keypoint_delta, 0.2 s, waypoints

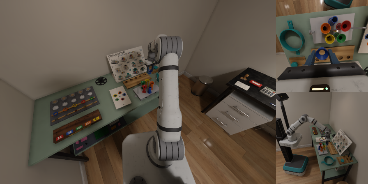R 116 555 718, 0 100 1, -85 1 -52, 43. Base. Camera 748, 0 77 64, 100 0 0

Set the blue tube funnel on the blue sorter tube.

R502510401493500493508499502
